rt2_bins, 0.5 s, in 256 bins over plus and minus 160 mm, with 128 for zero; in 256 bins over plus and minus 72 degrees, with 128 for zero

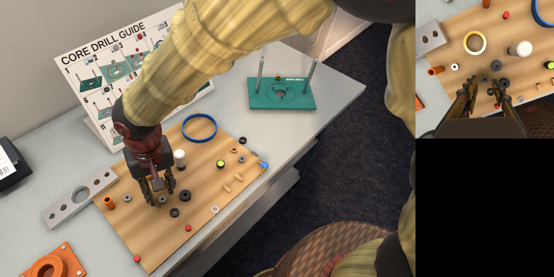R 503 151 63, 0 0 -100, -35 -94 0, 37. Camera 170 294 700, 46 -42 -78, -69 -72 -1

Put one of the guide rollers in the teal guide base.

0 128 128 108 129 128 129 184
